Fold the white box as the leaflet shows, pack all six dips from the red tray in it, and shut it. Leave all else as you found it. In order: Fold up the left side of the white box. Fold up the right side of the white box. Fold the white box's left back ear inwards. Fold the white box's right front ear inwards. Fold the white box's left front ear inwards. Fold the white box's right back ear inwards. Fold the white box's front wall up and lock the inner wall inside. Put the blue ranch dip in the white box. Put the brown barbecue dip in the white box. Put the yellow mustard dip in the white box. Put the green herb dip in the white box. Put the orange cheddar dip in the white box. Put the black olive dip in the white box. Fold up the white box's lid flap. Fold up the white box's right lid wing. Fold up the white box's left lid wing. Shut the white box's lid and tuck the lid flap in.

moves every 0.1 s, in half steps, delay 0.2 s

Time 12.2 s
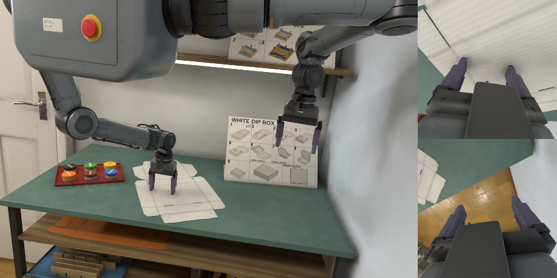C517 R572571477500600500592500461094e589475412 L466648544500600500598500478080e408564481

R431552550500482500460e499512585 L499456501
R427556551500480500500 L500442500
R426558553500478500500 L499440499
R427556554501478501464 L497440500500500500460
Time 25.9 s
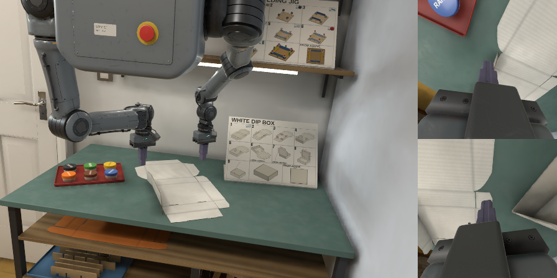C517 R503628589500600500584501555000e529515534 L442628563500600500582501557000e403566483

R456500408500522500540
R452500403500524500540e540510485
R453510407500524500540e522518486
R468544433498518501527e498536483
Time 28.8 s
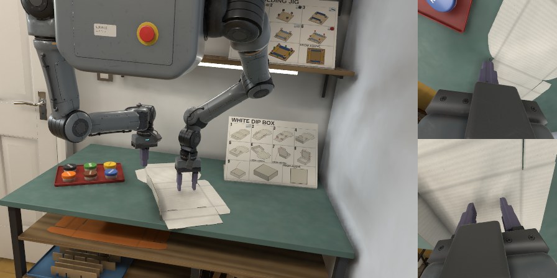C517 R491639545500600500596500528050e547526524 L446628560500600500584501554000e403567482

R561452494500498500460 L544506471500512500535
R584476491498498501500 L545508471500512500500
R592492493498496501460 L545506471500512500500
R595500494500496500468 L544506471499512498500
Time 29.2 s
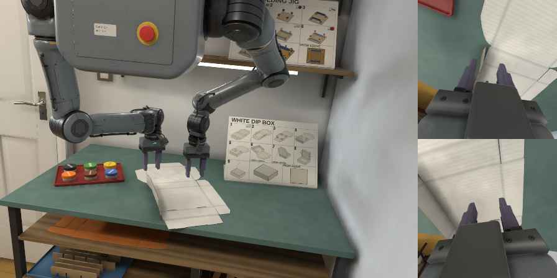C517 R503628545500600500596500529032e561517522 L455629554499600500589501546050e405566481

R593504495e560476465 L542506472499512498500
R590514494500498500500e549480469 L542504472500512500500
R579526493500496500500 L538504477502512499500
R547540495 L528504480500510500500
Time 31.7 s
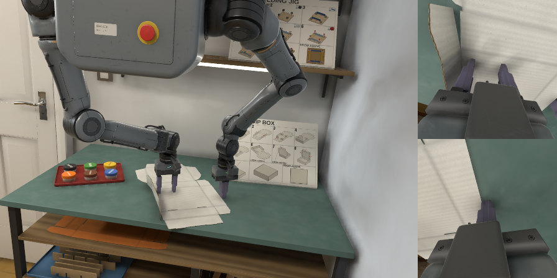C517 R527648542501600500595499532000e568523513 L470648544500600500595500532050e414565480

R488488495
R488482495
R485480494
R484478495
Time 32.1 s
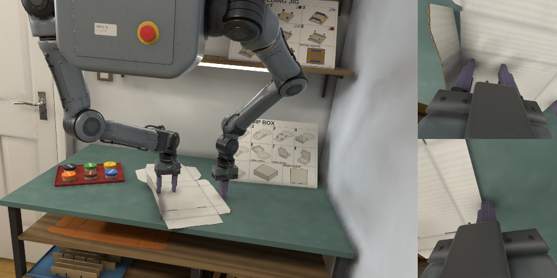C517 R527646542501600500595499532000e569522513 L470648544500600500595500532050e414565480

R481478494
R483482493
R500496500
R517512506
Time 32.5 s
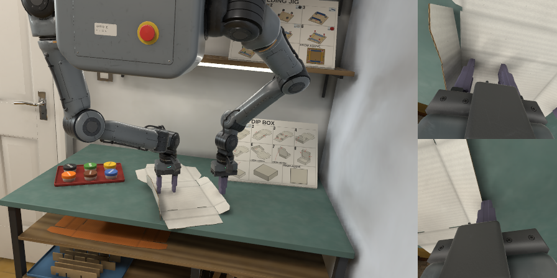C517 R526642541502600500595499532000e570520513 L470648544500600500595500532050e414565480

R520526507
R514530504e490510503
R498522496
R488508495
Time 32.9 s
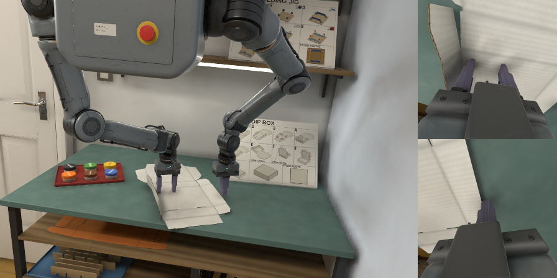C517 R529647542500600500595500532000e570522513 L470648545500600500595500532050e414565480

R485492494
R488478495
R480468493
R475466491
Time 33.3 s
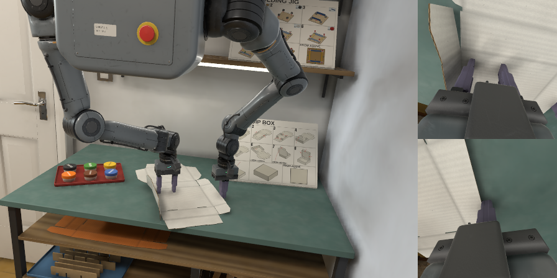C517 R527646542501600500595499532000e569522513 L470648545500600500595500532050e414565480

R466468489
R460472485
R455482484
R452494483
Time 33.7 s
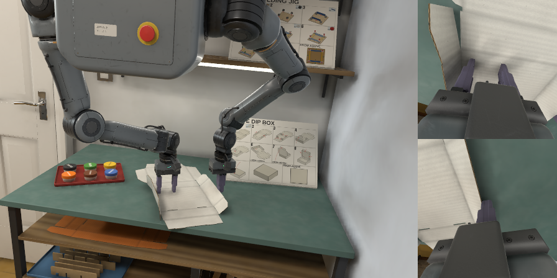C517 R521638540501600500595499532000e570519514 L470648545500600500595500532050e414565480

R452504483e475510513
R456510483
R462516484
R467522486
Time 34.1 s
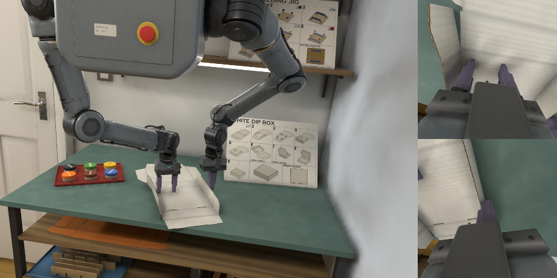C517 R512638537500600500595500532000e566521516 L470648545500600500595500532050e414565480

R476524490
R484522493
R490516494
hold
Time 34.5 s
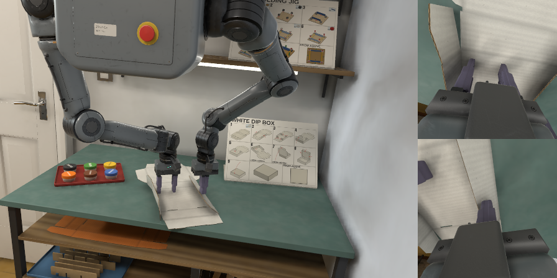C517 R507642535501600500595499532000e561525517 L470648545500600500595500532050e414565480

hold
hold
hold
hold
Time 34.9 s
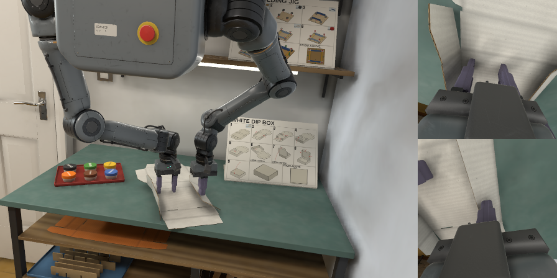C517 R506643535501600500595499532000e561526517 L470648545500600500595500532050e414565480

hold
hold
hold
L499508498
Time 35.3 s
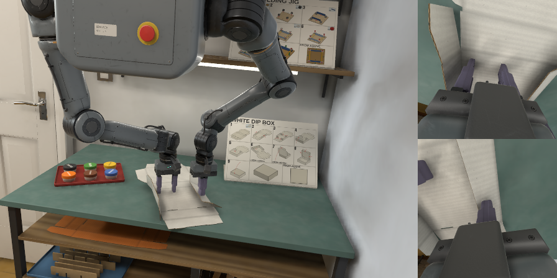C517 R506643535501600500595499532000e561526517 L470648545500600500595500532050e414565480

L499486498
L497454499
L497424499
L496416500500500500460
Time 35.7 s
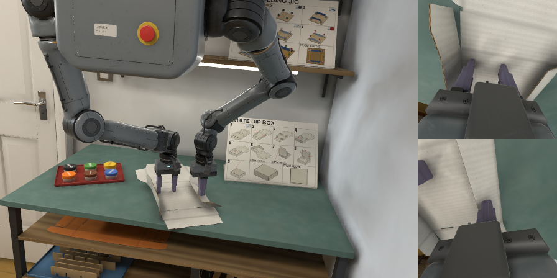C517 R506643535500600500595500532000e561526517 L470645544500600500595500532050e412566480

L491436500500506500460
L485464501500514500460
L482484501500524500500
L482492501502532499500
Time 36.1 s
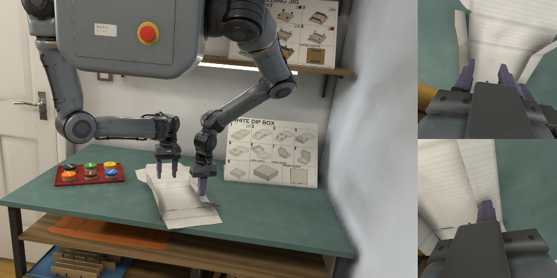C517 R506643535500600500595500532000e561526517 L468629545500600501596500527050e406566480

L480498502504536498460
L477502504504536498500
L479502503502534499500
L479502503502534499500
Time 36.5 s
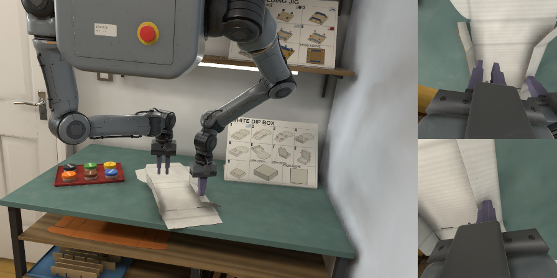C517 R506643535500600500595500532000e561526517 L465628545502600502600498504009e403567477

L476504502504536498500
L476504502504536498500
L477504504502534499500
L477502504502534499500
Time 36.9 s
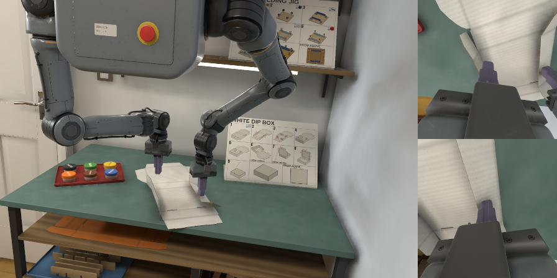C517 R505643534500600500595500532000e561526517 L459629546504600504596497474000e400567474

L476502502504534498500
L476504502504534500500
L479504503503536501500
L479502503502536499500
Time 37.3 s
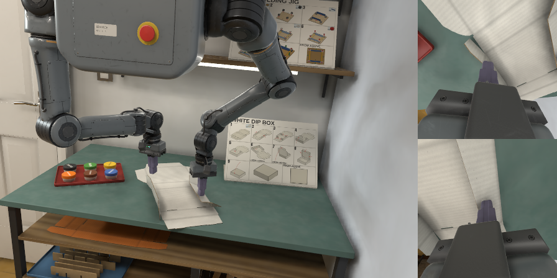C517 R506643534500600500595500532000e561526517 L455629547506600505588497452000e398567471

L478502501502534499500
L476504502502534499500
L477504504504534498500
L479502503504534498500
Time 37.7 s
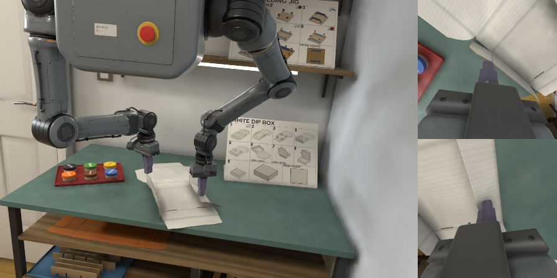C517 R506643534500600500595500532000e561526517 L450630547507600505571498430000e398567468

L478502501502536499500
L476504502502536499500
L476504502504534498500
R502500499 L480502502504532498500
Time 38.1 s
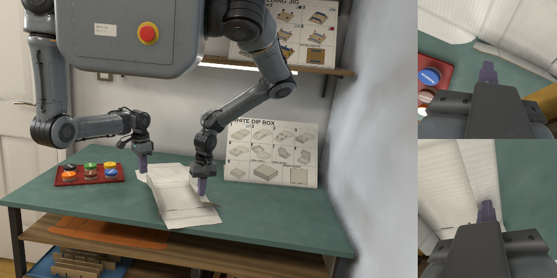C517 R506643534500600500595500532000e561526517 L445630548510599504549499413000e399567466

R513482502 L487502501502520499500
R524460507
R528442510e533460502
R520438507500498500540e530458504
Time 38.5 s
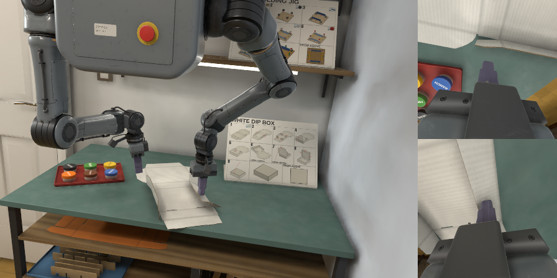C517 R507640535500600500595500532000e564523516 L441631548512599504532500405000e400567465

R506458503500490500540
R496482497500478500540
R494494497500470500540
R496498500500468500540
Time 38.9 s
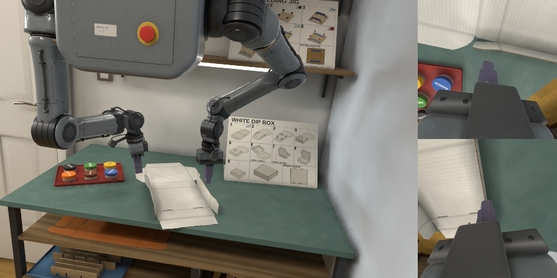C517 R510629536500600500591500540006e568517517 L441631548512599504532500405000e400567465

R496500500500466500530
R495500498500466500500
R495500498500466500500
R495500498500466500500e489488513
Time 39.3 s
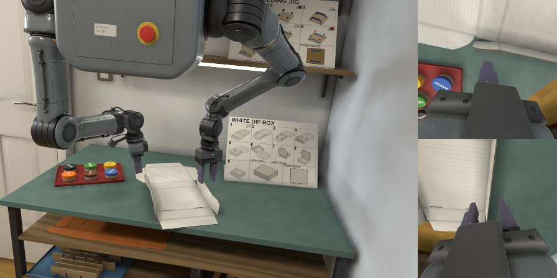C517 R509629536500600500578500563050e567515519 L441631548512599504532500405000e400567465

R495500498500466500500
R495500498500466500500
R494502497500466500500
R494502497500466500500
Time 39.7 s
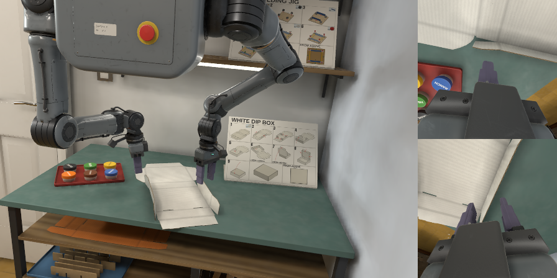C517 R508629535500600500561500579050e565513521 L441631548512599504532500405000e399567465

R492502498500466500500
R492502498500466500500
R492504498500466500500e484494513
R492504498500466500500
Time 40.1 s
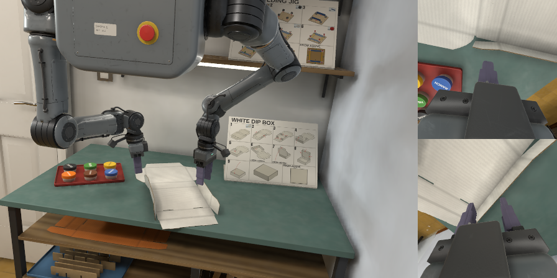C517 R506629535500600500538500592050e563513523 L441631548512599504532500405000e399567465

R492502498502466499500
R492502498502466499500
R494502497500466500500
R492502498500466500500e497506499
